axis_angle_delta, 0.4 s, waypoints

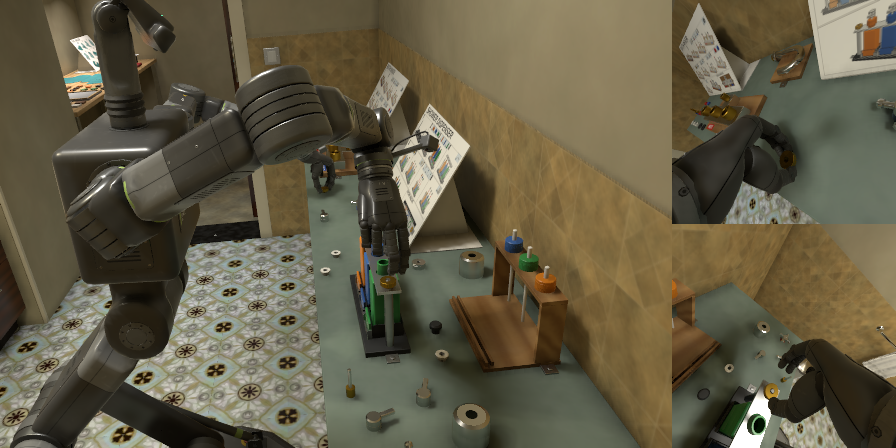R 448 -176 1016, 0 0 -100, 3 -100 0, 46, tips 15 16 124, 24 77 125, 6 77 125, -10 41 66, -21 39 59. L 368 606 846, 1 0 -100, -71 -70 0, 21, tips 15 -27 124, 23 -62 125, 7 -63 125, -10 -41 58, -21 -40 53. Base. Camera 315 -964 1470, 5 90 -43, 99 -8 -7

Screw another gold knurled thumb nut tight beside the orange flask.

right position: 3.0 -1.7 -0.5; rotation: 0.01 -0.01 1.00 20.3; gripper: 4.7; thumb: 0.0 -0.1 0.0; index: 0.1 0.0 0.0; middle: 0.0 0.1 0.0; ring: 0.0 0.0 0.0; little: 0.0 0.0 0.0
left position: 0.8 -5.3 4.9; rotation: -0.81 -0.20 -0.55 0.1; gripper: 0.6; thumb: 0.1 -1.3 -0.3; index: -0.1 0.7 -0.2; middle: -0.1 0.7 -0.3; ring: -0.1 -0.1 -0.2; little: 0.0 -0.1 -0.1
base: 0.0 0.0 0.0
